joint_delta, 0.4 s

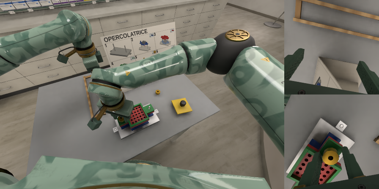R joints 100 -8 -101 101 -118 94 -88, 303 107 94, 0 0 -100, 19 98 0, 38. L joints 89 49 -78 104 127 -120 35, 480 244 149, 0 0 -100, 87 50 0, 100. Torso joints 331. Base. Camera 141 6 497, 58 5 -81, 8 -100 0

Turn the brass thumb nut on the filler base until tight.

R506501497505507494463500 B500500500
